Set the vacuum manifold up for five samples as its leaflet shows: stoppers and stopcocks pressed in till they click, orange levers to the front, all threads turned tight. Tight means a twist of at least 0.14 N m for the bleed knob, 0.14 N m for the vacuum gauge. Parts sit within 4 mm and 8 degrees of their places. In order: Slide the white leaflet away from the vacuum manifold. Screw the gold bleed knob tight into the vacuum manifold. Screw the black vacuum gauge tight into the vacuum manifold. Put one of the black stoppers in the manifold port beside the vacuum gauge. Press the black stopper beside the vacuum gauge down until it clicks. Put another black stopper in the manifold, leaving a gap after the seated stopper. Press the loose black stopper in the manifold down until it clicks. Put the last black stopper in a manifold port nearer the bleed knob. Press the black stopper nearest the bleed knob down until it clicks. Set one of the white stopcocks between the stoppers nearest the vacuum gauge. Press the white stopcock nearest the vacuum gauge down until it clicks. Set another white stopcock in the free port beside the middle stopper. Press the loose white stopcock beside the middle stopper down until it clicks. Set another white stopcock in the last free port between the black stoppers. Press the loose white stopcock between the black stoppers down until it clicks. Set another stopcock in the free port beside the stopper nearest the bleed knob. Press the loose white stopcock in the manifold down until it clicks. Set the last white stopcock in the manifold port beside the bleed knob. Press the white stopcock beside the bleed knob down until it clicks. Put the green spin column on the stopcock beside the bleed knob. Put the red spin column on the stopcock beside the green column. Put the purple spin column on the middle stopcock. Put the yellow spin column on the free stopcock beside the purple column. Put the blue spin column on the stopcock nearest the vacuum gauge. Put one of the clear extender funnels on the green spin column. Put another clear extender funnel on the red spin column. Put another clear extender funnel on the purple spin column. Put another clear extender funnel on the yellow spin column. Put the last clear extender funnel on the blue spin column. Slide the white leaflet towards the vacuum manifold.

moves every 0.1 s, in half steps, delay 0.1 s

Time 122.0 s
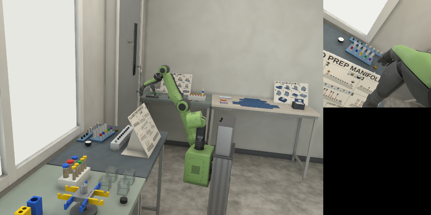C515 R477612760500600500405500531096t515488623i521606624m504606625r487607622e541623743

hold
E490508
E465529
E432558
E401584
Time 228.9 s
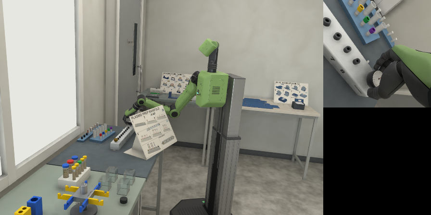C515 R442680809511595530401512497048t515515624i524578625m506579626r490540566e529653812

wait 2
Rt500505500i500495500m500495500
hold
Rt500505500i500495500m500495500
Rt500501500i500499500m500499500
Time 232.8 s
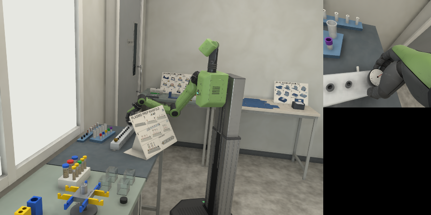C515 R442681809500599483430512570049t516515625i524579626m506580625r490542559e529652816

Rr500499506
hold
Rr500499504
hold
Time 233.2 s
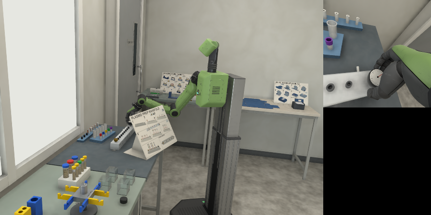C515 R442680809500599483429512570050t515515625i523579626m506579625r490540565e529652816

hold
R497500499505488496500
R497500497512474491500
R497500497515468488500
R499500496514468491500
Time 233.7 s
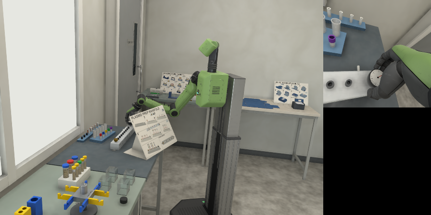C515 R442681809506599489422512561050t515515625i523579626m506579625r490540566e528652815

R499500496514468492500
R499498496514466492500
R499498496514466492500
R499500496515468494500
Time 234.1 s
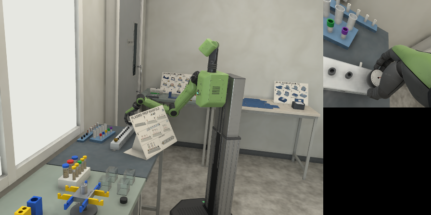C515 R442680809514599502410512542050t515515625i523579626m506579625r490540566e527651814

R500500496513468495500
R500500496514468497500
R500500496514466497500
R500502496516466496500
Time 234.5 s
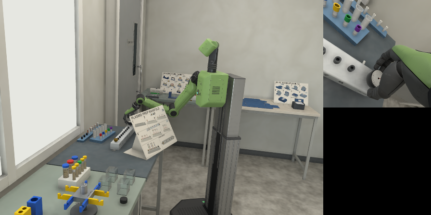C515 R442680809515598516403512520050t515515625i523579626m506579625r490540566e527652813

R502502495515468499500
R502500495515470499500
R501500497509480501500
hold
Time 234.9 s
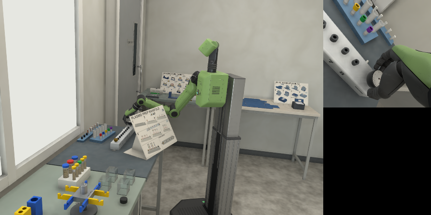C515 R442680809511595529401512498050t515515625i523579626m506579625r490540566e529653812

R500500500500500500500
hold
Rt500504500i500495500m501496500
Rt500505500m501495500
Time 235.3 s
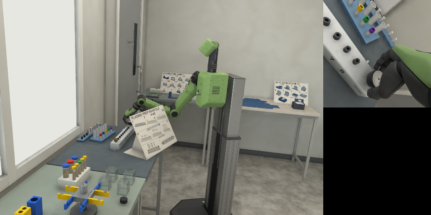C515 R442680809511595530401512497048t515515625i523578626m506579625r490540566e529653812

Rt500505500i500494499m500495500
R500502500t500505500i500496499m500495500
Rt500506499i500495499m500497499
Rt501514497i499492499m500494498r500500498
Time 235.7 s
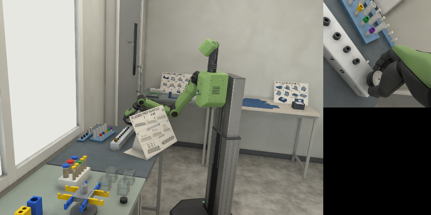C515 R442681809511595530401512498039t515519625i524573625m507574625r490540566e529653812

Rt501523494i499488498m499491497r500500497
hold
R500500500500502500500t501523494i499486497m500489497r500500497
R498498501494514500500r500500497
R499498503487526501500t502521494i498487497
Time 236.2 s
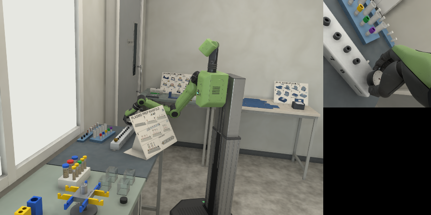C515 R442681809511595529401512499037t515521624i524572625m506573625r490540562e528653813

R499498503485532501500t502520495i498488497m500490497r500501497
R499498503485534501500t502518496i498490498m499492498
R500498504485534501500t502517496i499490498r500501497
R501498504486534503500t502516496i499491498m500493498
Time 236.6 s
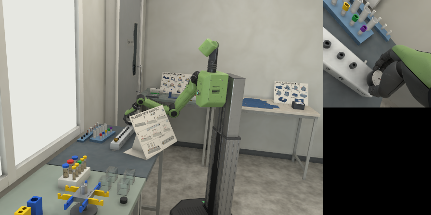C515 R442681809515598515403512521037t515520624i524572625m506573625r490541558e527652813

R501500504486534503500t502516497r500501498
R501500504487532505500t501515497
R503500501485532506500t501517497i499490498r500501499
R503500501486534508500t501519496m500492499
